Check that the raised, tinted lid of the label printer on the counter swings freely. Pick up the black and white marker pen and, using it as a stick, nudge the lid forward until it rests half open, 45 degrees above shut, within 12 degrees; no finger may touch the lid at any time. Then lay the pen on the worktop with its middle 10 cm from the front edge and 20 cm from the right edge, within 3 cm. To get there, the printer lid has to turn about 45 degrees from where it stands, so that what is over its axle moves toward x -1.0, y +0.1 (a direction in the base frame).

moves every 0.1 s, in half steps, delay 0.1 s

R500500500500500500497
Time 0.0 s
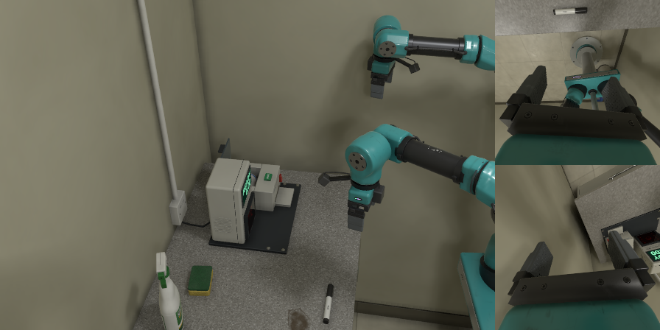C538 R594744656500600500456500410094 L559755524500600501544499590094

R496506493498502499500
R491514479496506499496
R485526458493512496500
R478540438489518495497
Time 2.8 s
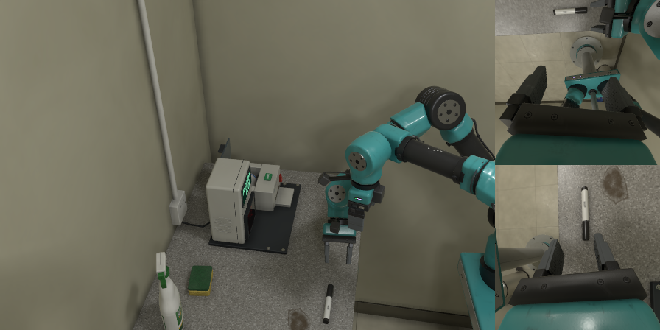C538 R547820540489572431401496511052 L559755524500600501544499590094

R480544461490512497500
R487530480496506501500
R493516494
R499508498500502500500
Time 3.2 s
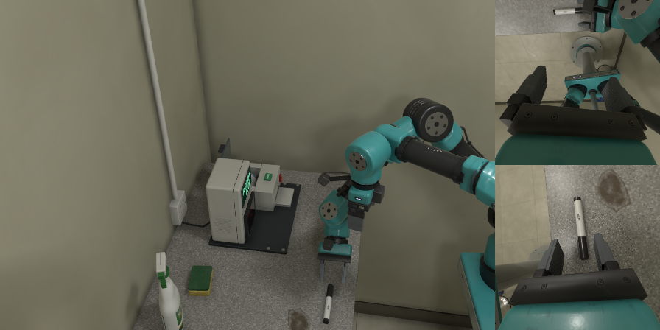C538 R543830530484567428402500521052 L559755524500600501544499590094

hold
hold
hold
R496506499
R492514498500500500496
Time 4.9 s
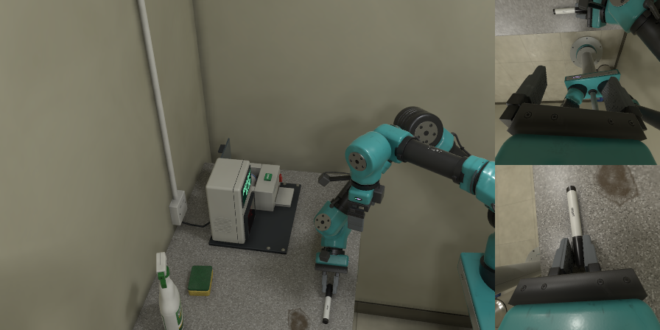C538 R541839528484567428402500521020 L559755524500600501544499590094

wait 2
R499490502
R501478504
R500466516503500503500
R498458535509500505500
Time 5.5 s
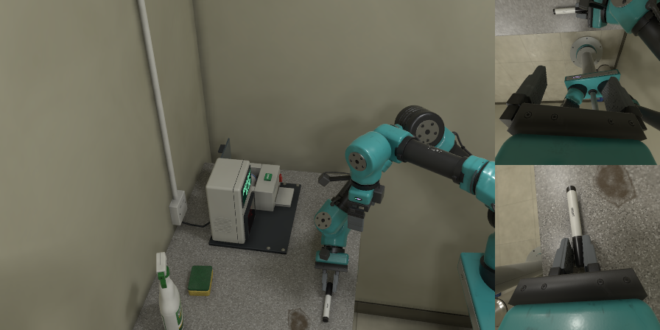C538 R541838529484567428402500521019 L559755524500600501544499590094

R495454563514502508500
R495458584520502510500
R493458600523502513500
R491458606525504513500
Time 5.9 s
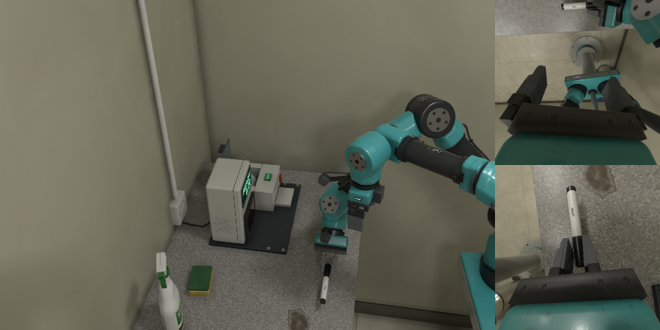C538 R540827541480573435403493522019 L559755524500600501544499590094

R487460606525504513500
R483458605527504514500
R481458605527504514500
R479456604527504514500
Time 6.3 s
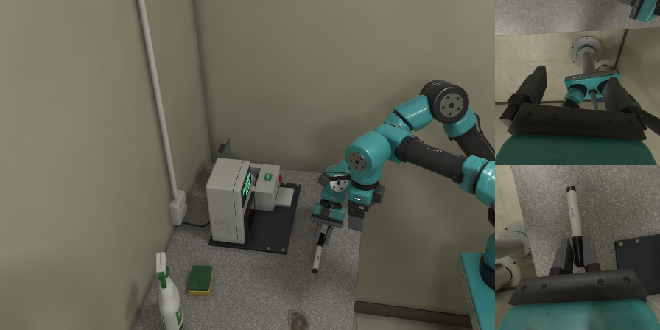C538 R537818564471581450405479521019 L559755524500600501544499590094

R475454605529504514500
R471454604529502514500
R467452603529502514500
R463450602529504514500
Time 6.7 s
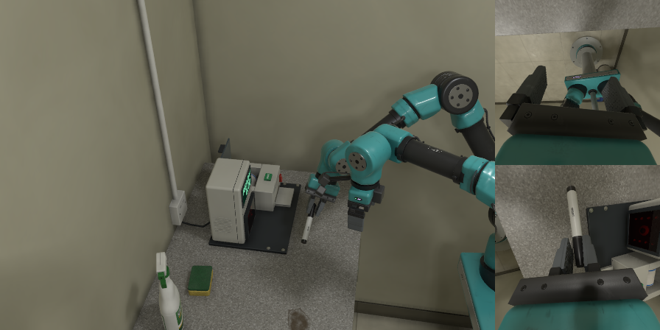C538 R533809584462586466408466518019 L559755524500600501544499590094

R460448597529504516500
R456448598531504517500
R451448594531504517500
R447448591529504516500
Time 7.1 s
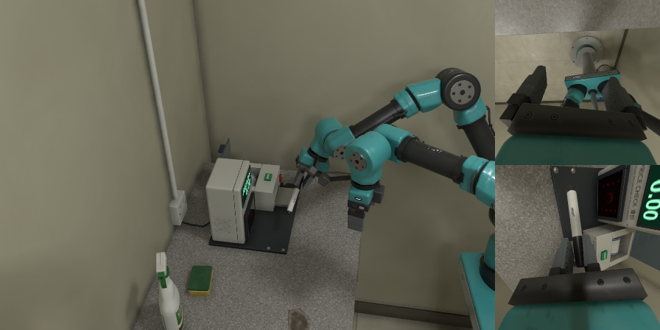C538 R523797608450586488413451511019 L559755524500600501544499590094

R446446589529504514500
R442444588531504515500
R437444584531504517500
R434442581531504517500
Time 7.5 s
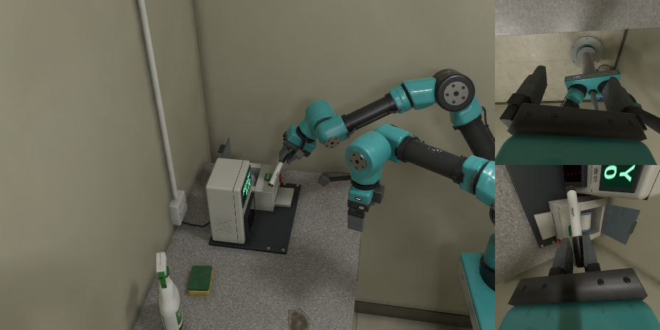C538 R512785628441580508419441501019 L559755524500600501544499590094

R428442579531504517500
R427444573529504516500
R429448567529504514500
R433450560527502514500
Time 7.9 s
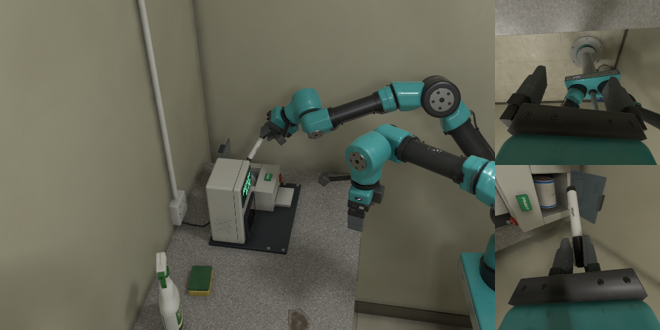C538 R499774643433571524426433491019 L559755524500600501544499590094

R448462546520502512500
R465476530512502508500
R482488514507502504500
hold
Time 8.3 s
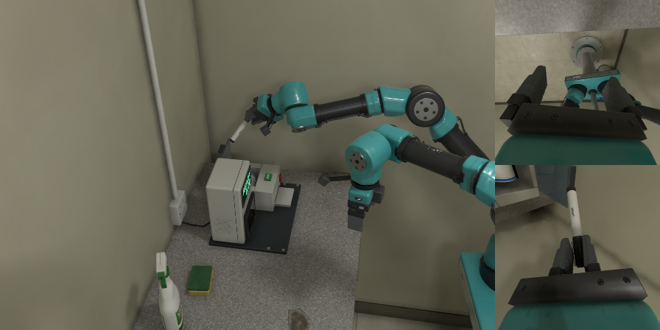C538 R486764654428559537432429480019 L559755524500600501544499590094

hold
hold
hold
R491502502
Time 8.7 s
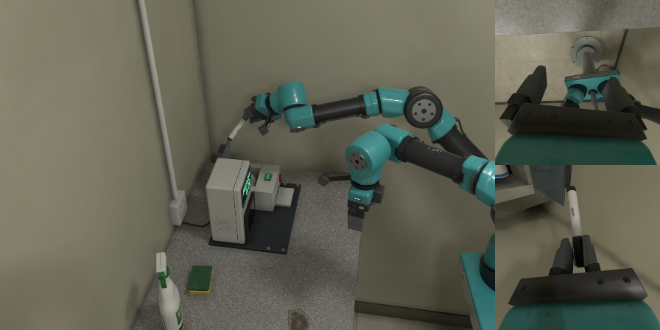C538 R486763655428558538432429480019 L559755524500600501544499590094

R478504504
R460506508
R449506511
R446516506
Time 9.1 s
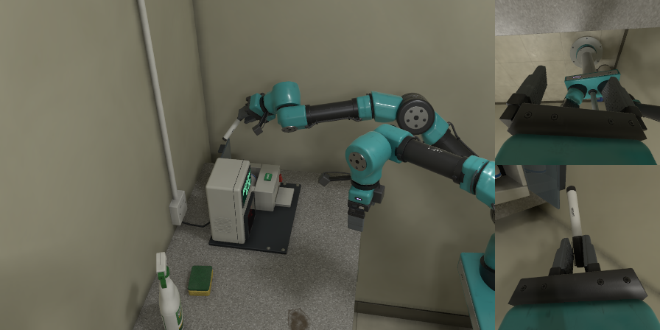C538 R480764656428558537432429480019 L559755524500600501544499590094

R452522499
R463528492
R475532487
R496526486501500498500
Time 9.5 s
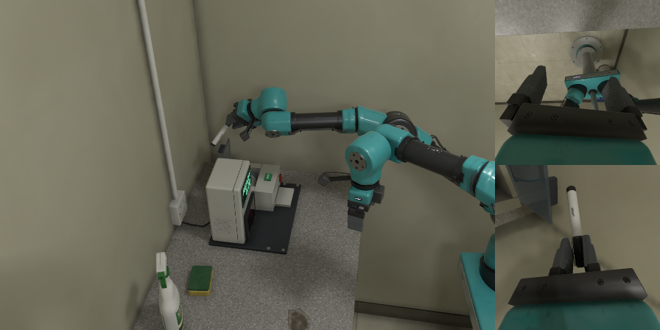C538 R470770655428558538432429480019 L559755524500600501544499590094

R510522488499498496500
R526508491498498491500
R536502491496500486500
R538502490495500482500
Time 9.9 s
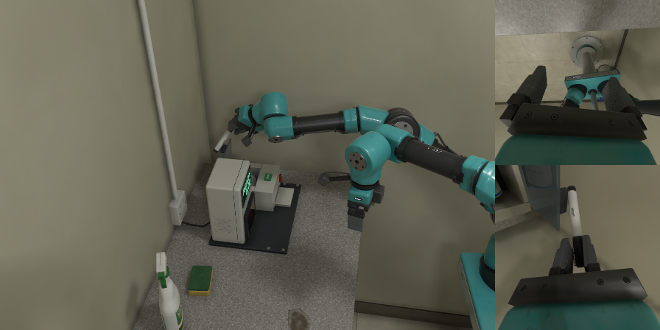C538 R472773653430561537430432480019 L559755524500600501544499590094

R538506492495500480500
R534512491495500480500
R529512494497500481500
R524514494497500482500
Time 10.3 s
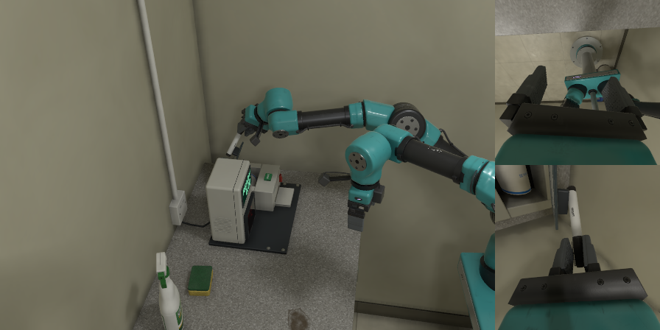C538 R481775651440572534420443482019 L559755524500600501544499590094

R520512495497500487500
R515508498498500491500
R509506498
R504504499499502498500
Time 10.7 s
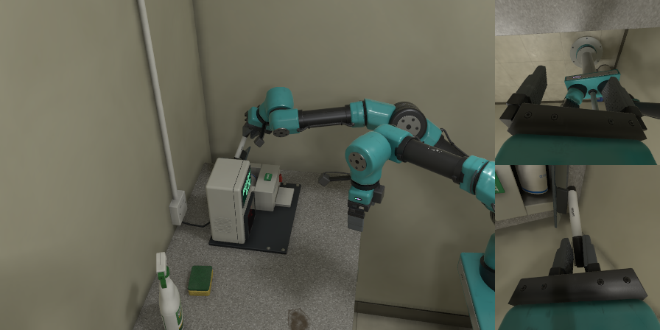C538 R485777650447578533415450483019 L559755524500600501544499590094

hold
hold
hold
R498488501
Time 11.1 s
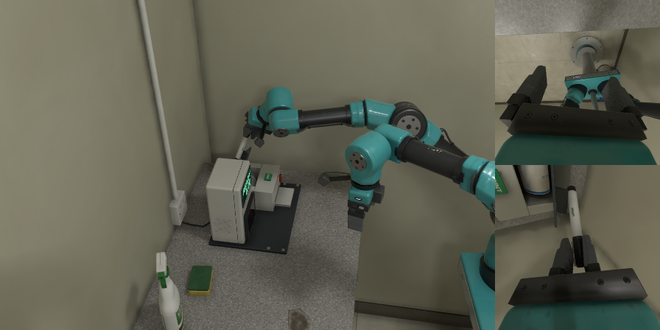C538 R485778650448578533415450484019 L559755524500600501544499590094

R496474501
R498458499498500499500
R504446499494500498500
R523456494487500494500
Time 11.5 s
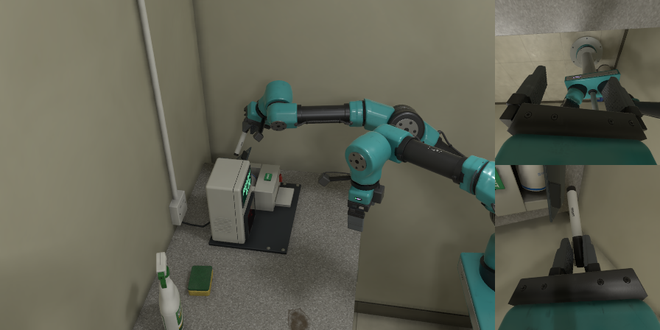C538 R485771650448579532415450484019 L559755524500600501544499590094

R546474486479500492500
R570492480472500490500
R584512476466500488500
R586526474462500487500
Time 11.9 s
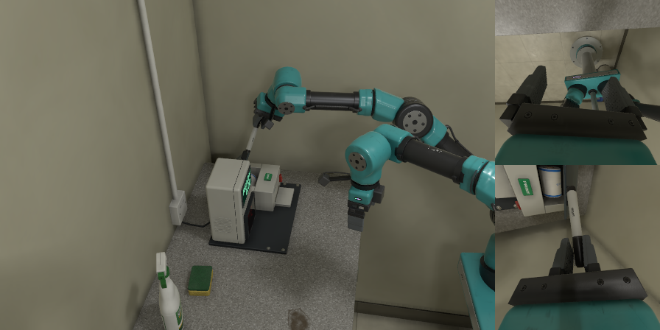C538 R496767647453586518412454492019 L559755524500600501544499590094

R586532476462500487500
R584542476463500485500
R584548476463500485500
R579558477463500485500
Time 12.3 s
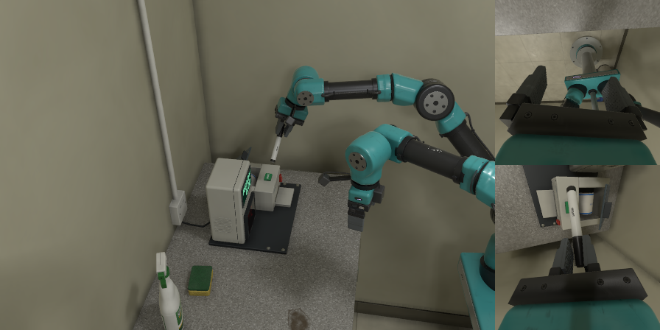C538 R514774642461592493408462504019 L559755524500600501544499590094

R577566478460502487500
R573574477462502487500
R572580479463500485500
R570586480465500486500
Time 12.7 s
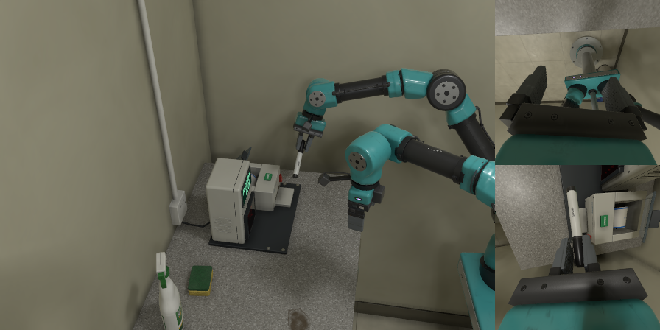C538 R529787637469590471405471513019 L559755524500600501544499590094

R566594481464500488500
R561594482466500488500
R557598483466500488500
R552600484468500489500
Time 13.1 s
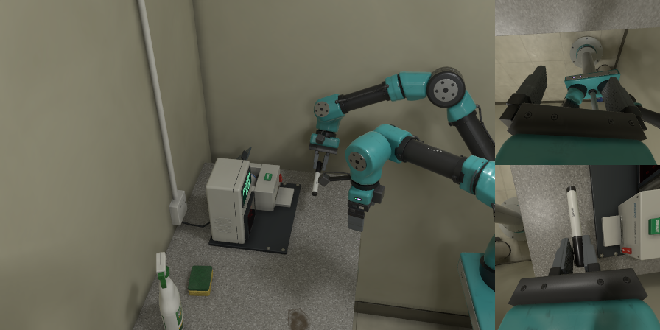C538 R545808633478581446403486519019 L559755524500600501544499590094

R547600486472500488500
R541594489476500491500
R531582492481500493500
R520566495489500495500
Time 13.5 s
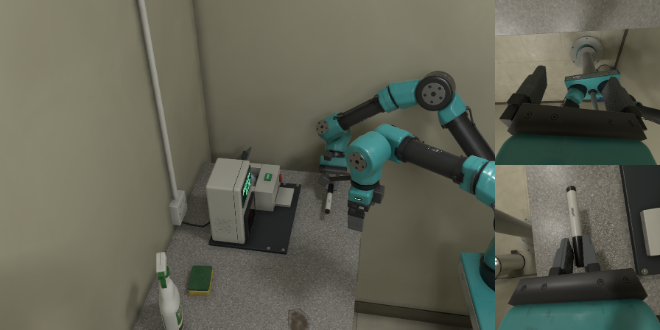C538 R554829630483570430402497521019 L559755524500600501544499590094

R509546498494500498500
R502528499
R502514501
R500506500
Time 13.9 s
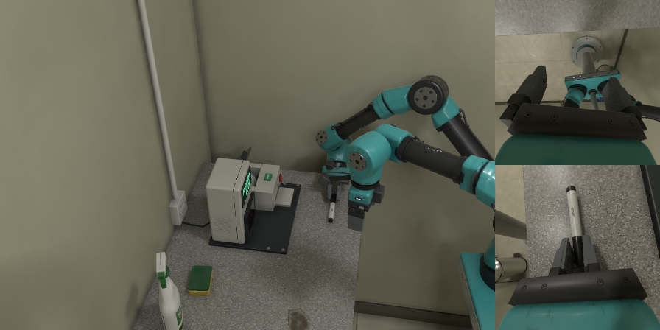C538 R556838629484567427402500521019 L559755524500600501544499590094

hold
hold
hold
R500498500500500500515
hold
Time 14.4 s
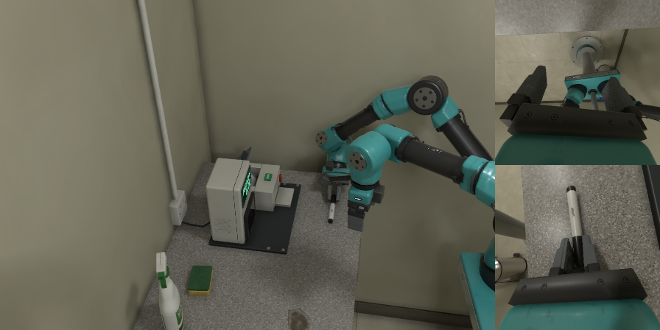C538 R556839629484567427402500521019 L559755524500600501544499590094

hold
hold
R500498500500500500512
R500490500
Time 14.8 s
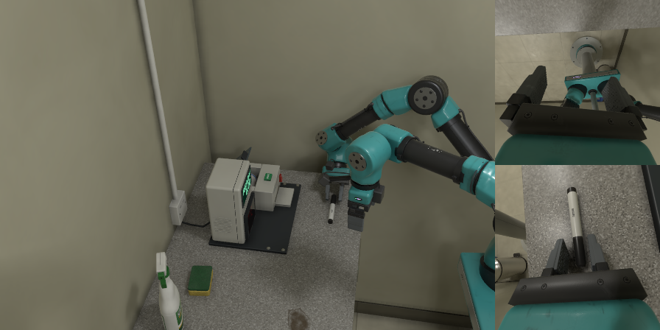C538 R556839629484567427402500521038 L559755524500600501544499590094

R500474500500500500515
R500456500
R500436500500500500515
R500418500
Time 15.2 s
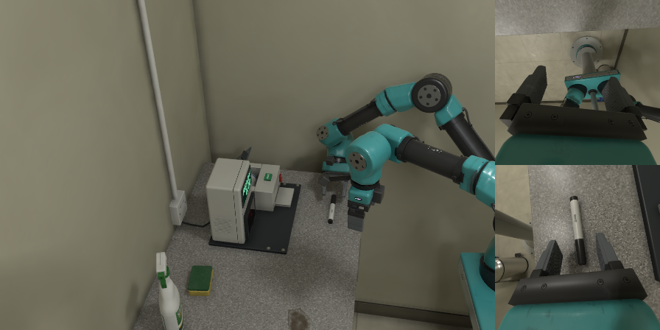C538 R556831629484567427402500521062 L559755524500600501544499590094

R500410500500500500515
R500412500
R500428500500500500516
R498450499
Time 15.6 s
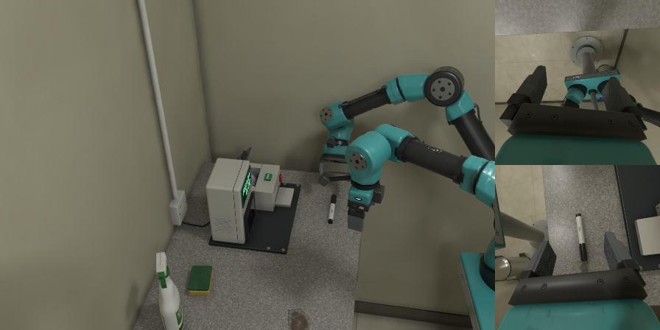C538 R556813629484567428402500522086 L559755524500600501544499590094

R500474500
R500490500
hold
hold
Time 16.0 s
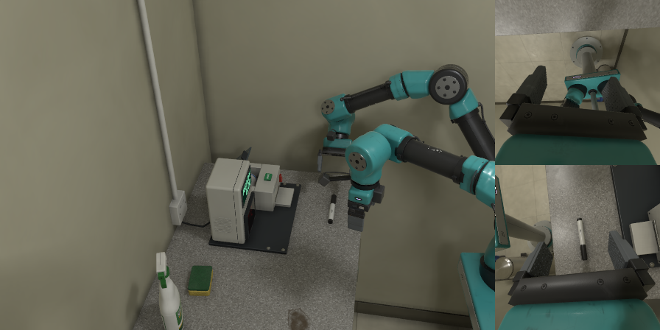C538 R556807629484567428402500521094 L559755524500600501544499590094

hold
hold
hold
hold
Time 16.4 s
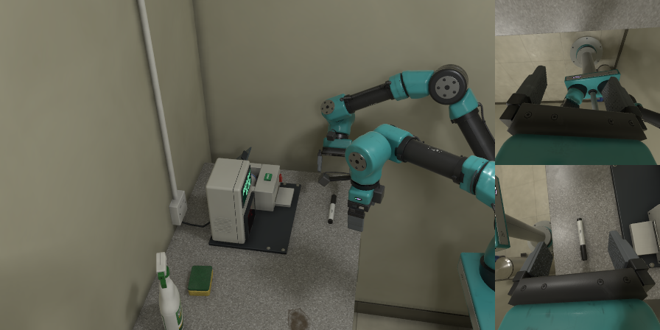C538 R556808629484567428402500521094 L559755524500600501544499590094

hold
hold
hold
hold
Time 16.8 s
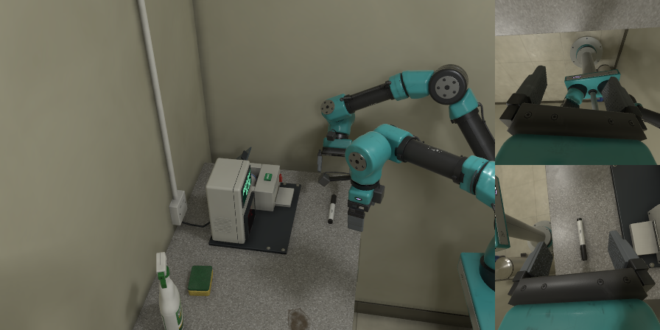C538 R556808629484567428402500521094 L559755524500600501544499590094

done
